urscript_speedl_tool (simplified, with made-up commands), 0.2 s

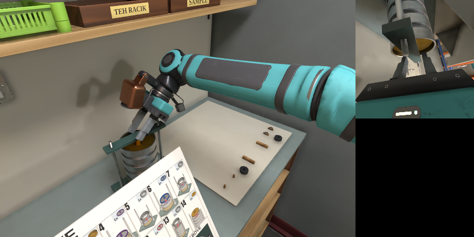R -133 365 475, -56 69 -46, 63 0 -78, 37. Base. Camera 1407, -2 56 83, 100 3 0

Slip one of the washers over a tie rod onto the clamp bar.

speedl(in_tool([-0.024, 0.034, -0.038, 0.25, 0.00, 0.19]), a=5)
rq_move(175)
set_base([0.000, 0.000, 0.00])
